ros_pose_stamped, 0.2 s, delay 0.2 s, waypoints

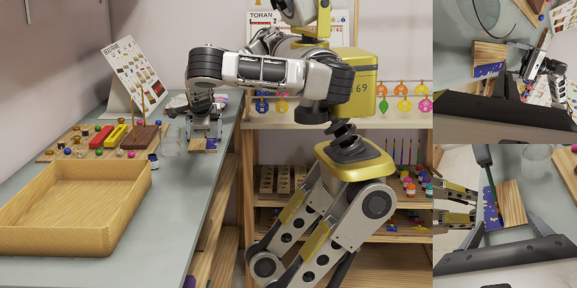R 300 -301 17, 13 73 -67, 98 -18 0, 89. L 309 -210 88, -14 -77 -63, -11 -62 78, 5. Base. Camera 506 1539 591, -13 -94 -31, -99 14 -4
right_pose: {position: {x: 0.3000, y: -0.3007, z: 0.0173}, orientation: {x: -0.701, y: -0.586, z: -0.312, w: 0.259}}
right_gripper: {position: 0.0888}
left_pose: {position: {x: 0.3086, y: -0.2099, z: 0.0883}, orientation: {x: 0.898, y: -0.080, z: -0.038, w: 0.430}}
left_gripper: {position: 0.0053}
base: {forward: 0.0000, left: 0.0000, turn_left: 0.000}

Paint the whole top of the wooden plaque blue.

right_pose: {position: {x: 0.3004, y: -0.3009, z: 0.0180}, orientation: {x: -0.701, y: -0.587, z: -0.311, w: 0.259}}
right_gripper: {position: 0.0789}
left_pose: {position: {x: 0.3121, y: -0.1894, z: 0.0871}, orientation: {x: 0.904, y: -0.079, z: -0.040, w: 0.419}}
left_gripper: {position: 0.0000}
base: {forward: -0.0002, left: 0.0000, turn_left: 0.000}
